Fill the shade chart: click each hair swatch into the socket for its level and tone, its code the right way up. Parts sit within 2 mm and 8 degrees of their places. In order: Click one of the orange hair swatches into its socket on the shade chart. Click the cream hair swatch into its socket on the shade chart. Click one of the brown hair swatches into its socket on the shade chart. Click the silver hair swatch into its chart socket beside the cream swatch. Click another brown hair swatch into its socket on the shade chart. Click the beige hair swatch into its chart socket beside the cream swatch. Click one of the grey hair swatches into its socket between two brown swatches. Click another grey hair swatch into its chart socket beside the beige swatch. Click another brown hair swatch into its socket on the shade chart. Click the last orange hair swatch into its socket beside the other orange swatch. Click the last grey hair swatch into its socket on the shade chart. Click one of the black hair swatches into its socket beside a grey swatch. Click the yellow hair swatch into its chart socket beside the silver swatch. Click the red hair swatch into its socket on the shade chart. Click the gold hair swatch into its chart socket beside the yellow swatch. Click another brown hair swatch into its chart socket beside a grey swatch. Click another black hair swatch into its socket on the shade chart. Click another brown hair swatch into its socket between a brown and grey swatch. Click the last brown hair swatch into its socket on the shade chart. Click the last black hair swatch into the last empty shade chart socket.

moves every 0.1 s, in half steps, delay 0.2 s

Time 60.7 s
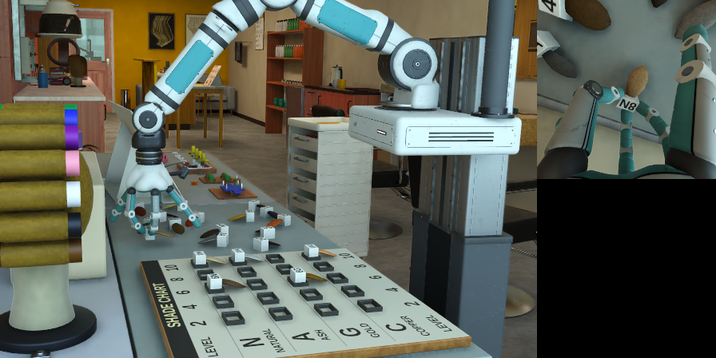C511 R436596618500600500482500402025t500479645i602467639m513519646r489514644l398467638e507460629

R541460431500502500500i494502504l505502503
R552476414t500515492i494502503r507493495l503501502
R560490402501502498500m491484491l501500500
R562496396500502500500r508494495l501500500
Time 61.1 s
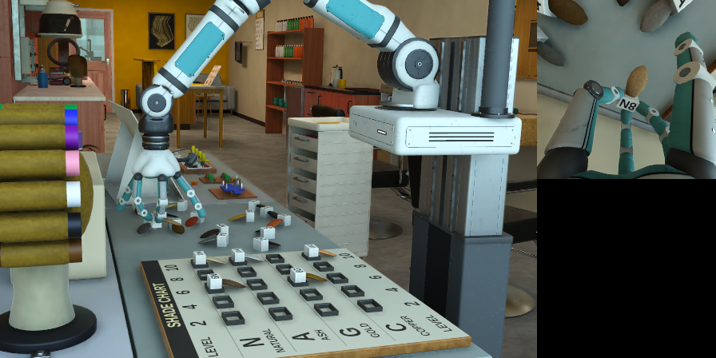C511 R444588604499600500481500402025t500479645i595470643m513519646r489514644l404469643e513452622

R562498396498502499500t500514492i496501502
R564498398498502499500l503501502
R564498398498504499500t500516491m490483489r508493494l504501502
R561498398t500514492m491484490r507494495
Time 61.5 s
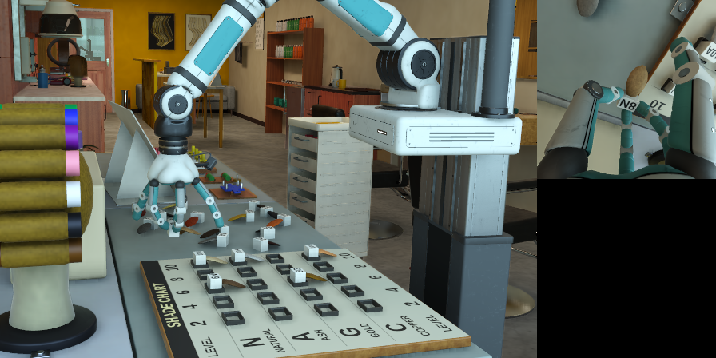C511 R457588581500600500479500402025t500479645i590471645m513519646r490515644l406469643e520449610

R559502401500502500500t500515492m490483490r508493495l501501500
R557508407500502500500m491484490r507494495l501501500
R546514424l502501501
R534520446
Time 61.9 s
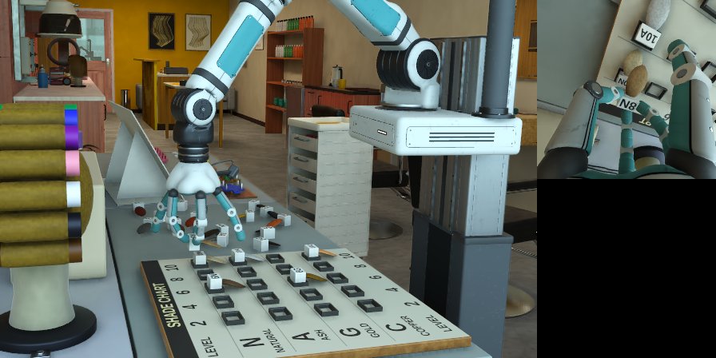C511 R470589559500600501477501403025t500479645i589471645m513518646r490514644l409471644e526450599

R522520469
R511516486497502500500
R504510498
R502504501
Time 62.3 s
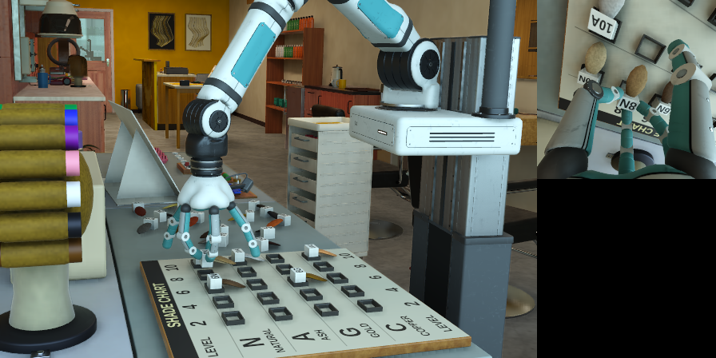C511 R475593551500600500477500403025t500479645i589471645m513518646r490514644l411471645e527453594

R502500501
hold
hold
hold
R502500504500498500500t501515492m490483490r507495496
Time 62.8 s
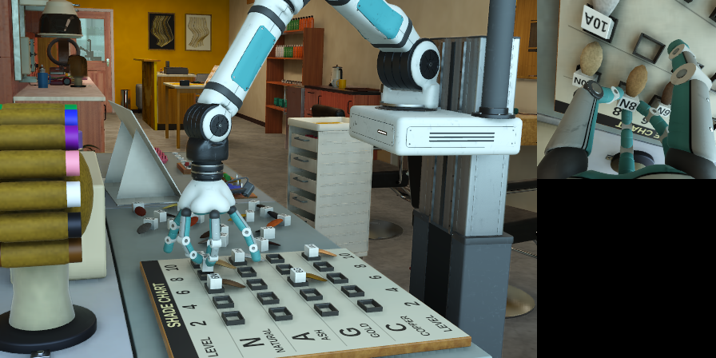C511 R475594550500600500476500403025t500479645i589471645m513518646r490514644l411471645e527454593

R502506504500496500500
R502510504
R500510503
R500512503
R502514504
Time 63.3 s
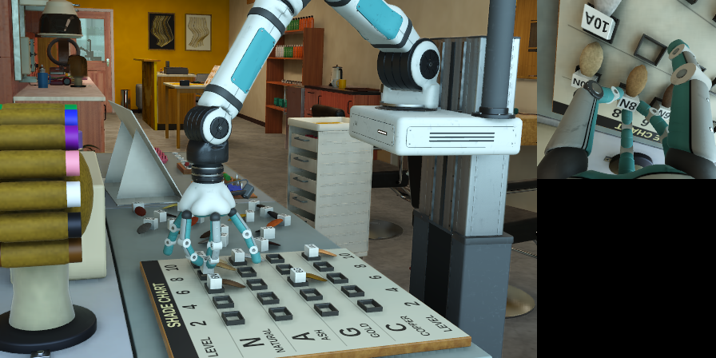C511 R475596551500600500478500402025t500479645i589471645m513518646r490515644l411471645e526455593

R503516502
R503518502
R503526502t501517490m488482488r508494495
R503530502t501520488m486480486r510492494
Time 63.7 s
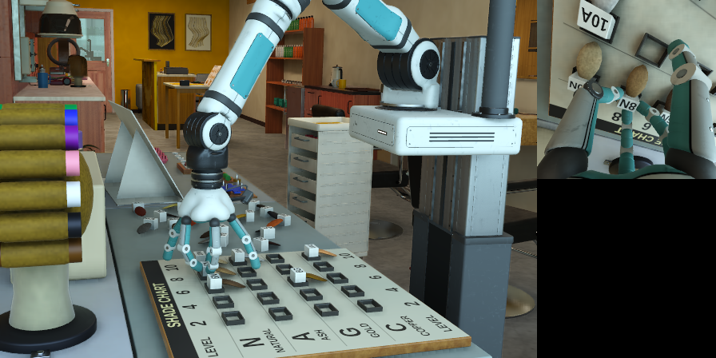C511 R475598551500600500478500402024t500479645i589471645m513518646r490515644l411471645e525457592

R505530504t500524484r510485489
R505530504t500526483m484479486r511484488
R505520504t500527483r511484488
R505508504m484479485
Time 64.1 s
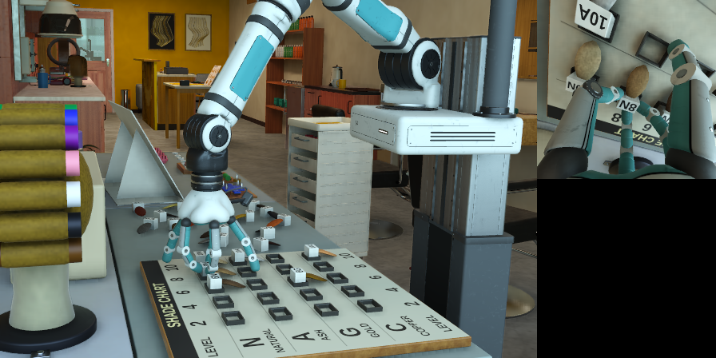C511 R474599551499600499478499402023t500480644i589471645m513517644r491513642l411471645e525458592

R505500504t500527482
R505494504
R505492504
R505492504
